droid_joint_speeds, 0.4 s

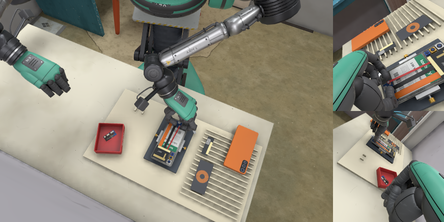R joints 88 64 -57 95 119 -74 -44, 536 -207 129, 5 19 -98, 27 94 20, 0, tips 21 44 80, 18 47 124, 6 44 74, -10 40 67, -23 39 60. L joints 135 21 -126 100 88 -90 148, 552 133 32, 15 -3 -99, -26 -97 -1, 6, tips 18 -32 106, 18 -62 108, 6 -43 74, -10 -40 66, -21 -39 60. Torso joints 166. Base. Camera 836 132 720, -43 -6 -90, -18 98 2

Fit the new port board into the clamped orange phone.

[0.01, 0.00, 0.00, 0.00, 0.00, -0.01, 0.01, 1.00, 0.000, 0.000, 0.000, 0.000, 0.000, 0.000, 0.000, 0.000, 0.000, 0.000, 0.000, 0.000, 0.000, 0.000, 0.000, 0.04, -0.05, -0.02, 0.00, 0.05, 0.02, 0.02, 0.94, 0.000, 0.000, 0.000, 0.000, 0.000, 0.000, 0.000, 0.000, 0.000, 0.000, 0.000, 0.000, 0.000, 0.000, 0.000, -0.003, 0.000, 0.000, 0.000]
